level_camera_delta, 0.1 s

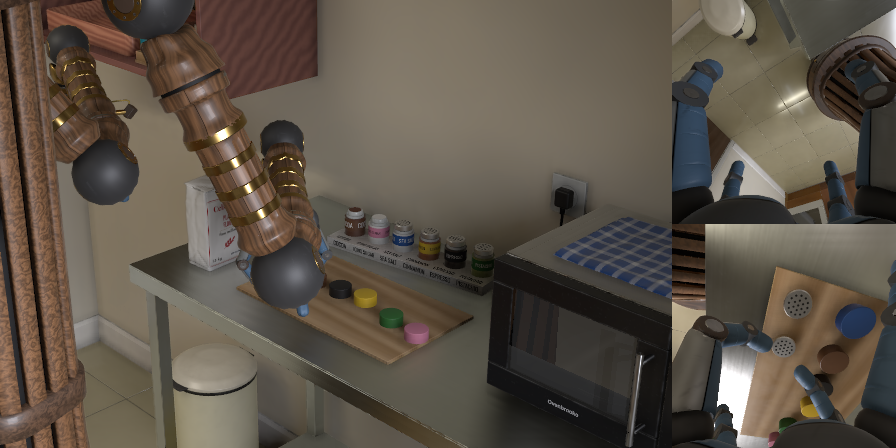R -95 951 1891, 0 100 0, 96 0 27, 46, tips 0 -33 163, 146 0 157, 0 33 163, -144 0 160. L -514 825 2089, 0 100 0, 86 0 -52, 195, tips 0 110 179, 110 0 179, 0 -110 179, -110 0 179. Camera 988, 0 40 92, 100 0 0

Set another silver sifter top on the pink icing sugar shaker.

R500508500500500500501i500500500m500500500r497500497 L500500500500500500500
